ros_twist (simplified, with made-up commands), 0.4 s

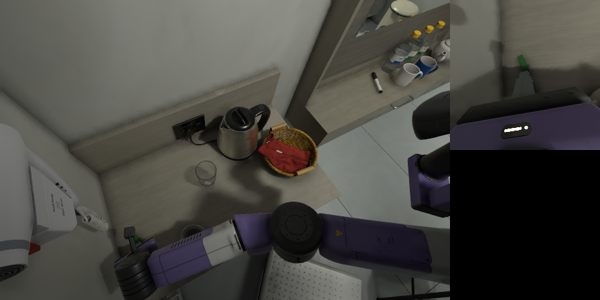R 154 762 26, 18 40 -90, 80 -59 -10, 0. Camera 170 497 806, 46 13 -88, 31 -95 2

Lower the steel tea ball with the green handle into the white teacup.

twist: {linear: {x: 0.009, y: 0.009, z: 0.051}, angular: {x: 0.01, y: 0.01, z: 0.09}}
gripper: {position: 0.022}
